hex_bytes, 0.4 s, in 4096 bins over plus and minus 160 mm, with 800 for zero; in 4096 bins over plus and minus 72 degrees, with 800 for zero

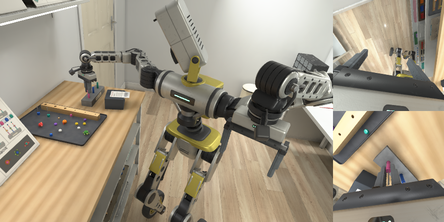R -403 653 1238, 0 100 0, -80 0 60, 13. L 232 367 417, 0 100 0, -81 0 58, 110. Base. Camera 742, 5 52 85, 99 -10 0

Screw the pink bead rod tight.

8047FD801800801A04E86800800800800800800000800800800
